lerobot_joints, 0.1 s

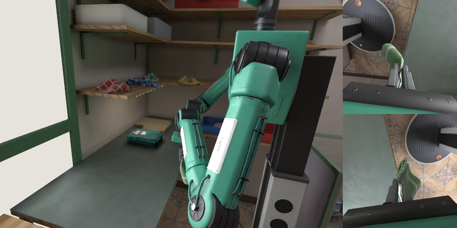R joints 40 27 -84 128 38 -94 2, 310 -17 959, 7 15 -99, -100 -2 -7, 9. L joints 10 29 -54 135 27 -103 -21, 302 84 960, 7 -16 -98, 100 4 7, 9. Torso joints 824. Base. Camera 141 830 1387, 28 -92 -28, -95 -30 5
{"right_j1.pos": 39.6, "right_j2.pos": 26.8, "right_j3.pos": -84.3, "right_j4.pos": 128.5, "right_j5.pos": 38.3, "right_j6.pos": -93.7, "right_j7.pos": 1.9, "right_grip.pos": 8, "left_j1.pos": 9.6, "left_j2.pos": 29.5, "left_j3.pos": -53.7, "left_j4.pos": 134.8, "left_j5.pos": 26.9, "left_j6.pos": -103.2, "left_j7.pos": -20.9, "left_grip.pos": 8, "t1.pos": 823.9, "forward.pos": 0.0, "left.pos": 0.0, "turn_left.pos": 0.0}

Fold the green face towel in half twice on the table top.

{"right_j1.pos": 38.0, "right_j2.pos": 27.2, "right_j3.pos": -86.1, "right_j4.pos": 127.5, "right_j5.pos": 35.5, "right_j6.pos": -91.9, "right_j7.pos": 1.7, "right_grip.pos": 6, "left_j1.pos": 7.8, "left_j2.pos": 30.4, "left_j3.pos": -55.1, "left_j4.pos": 133.8, "left_j5.pos": 24.8, "left_j6.pos": -100.3, "left_j7.pos": -21.1, "left_grip.pos": 6, "t1.pos": 823.8, "forward.pos": 0.0, "left.pos": 0.0, "turn_left.pos": 0.0}
